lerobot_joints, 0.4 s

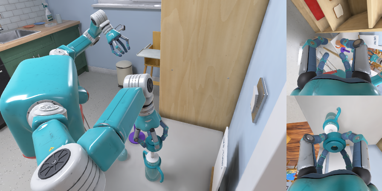R joints 83 98 -61 130 -79 95 -126, 356 -383 180, 15 -15 -98, 99 -2 16, 51, tips 0 -32 122, 32 0 123, 0 33 123, -32 0 123. L joints 75 69 -24 127 -83 88 54, 401 180 299, 46 -44 -77, 76 -25 60, 46, tips 0 29 123, 30 0 123, 0 -30 123, -29 0 123. Torso joints 398. Base. Camera 202 -782 657, 25 79 -56, 95 -32 -3
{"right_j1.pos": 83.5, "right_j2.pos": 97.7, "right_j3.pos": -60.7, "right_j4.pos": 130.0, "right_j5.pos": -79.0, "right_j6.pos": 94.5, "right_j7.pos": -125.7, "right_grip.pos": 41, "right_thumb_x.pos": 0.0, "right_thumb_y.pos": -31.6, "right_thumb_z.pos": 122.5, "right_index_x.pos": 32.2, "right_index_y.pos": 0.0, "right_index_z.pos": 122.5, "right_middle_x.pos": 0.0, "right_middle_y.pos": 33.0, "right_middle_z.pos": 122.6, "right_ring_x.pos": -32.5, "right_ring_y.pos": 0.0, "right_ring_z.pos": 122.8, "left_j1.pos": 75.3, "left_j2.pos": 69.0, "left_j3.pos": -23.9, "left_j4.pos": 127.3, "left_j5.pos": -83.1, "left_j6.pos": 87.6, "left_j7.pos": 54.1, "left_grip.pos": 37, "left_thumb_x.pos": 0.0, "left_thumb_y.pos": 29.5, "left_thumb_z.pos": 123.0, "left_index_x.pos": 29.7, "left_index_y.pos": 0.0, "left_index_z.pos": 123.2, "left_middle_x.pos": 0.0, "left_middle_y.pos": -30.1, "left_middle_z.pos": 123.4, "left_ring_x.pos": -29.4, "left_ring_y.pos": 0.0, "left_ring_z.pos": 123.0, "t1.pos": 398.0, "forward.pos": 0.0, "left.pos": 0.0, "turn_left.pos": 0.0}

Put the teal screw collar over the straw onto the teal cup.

{"right_j1.pos": 81.4, "right_j2.pos": 101.0, "right_j3.pos": -60.9, "right_j4.pos": 132.1, "right_j5.pos": -79.8, "right_j6.pos": 91.7, "right_j7.pos": -131.2, "right_grip.pos": 29, "right_thumb_x.pos": 0.0, "right_thumb_y.pos": -11.0, "right_thumb_z.pos": 114.5, "right_index_x.pos": 3.2, "right_index_y.pos": 0.0, "right_index_z.pos": 109.6, "right_middle_x.pos": 0.0, "right_middle_y.pos": 3.6, "right_middle_z.pos": 109.7, "right_ring_x.pos": -2.9, "right_ring_y.pos": 0.0, "right_ring_z.pos": 109.9, "left_j1.pos": 75.3, "left_j2.pos": 69.0, "left_j3.pos": -23.9, "left_j4.pos": 127.4, "left_j5.pos": -83.2, "left_j6.pos": 87.7, "left_j7.pos": 54.1, "left_grip.pos": 36, "left_thumb_x.pos": 0.0, "left_thumb_y.pos": 28.7, "left_thumb_z.pos": 123.3, "left_index_x.pos": 29.8, "left_index_y.pos": 0.0, "left_index_z.pos": 123.2, "left_middle_x.pos": 0.0, "left_middle_y.pos": -30.0, "left_middle_z.pos": 123.4, "left_ring_x.pos": -30.2, "left_ring_y.pos": 0.0, "left_ring_z.pos": 123.5, "t1.pos": 398.0, "forward.pos": -0.1, "left.pos": 0.0, "turn_left.pos": 0.0}
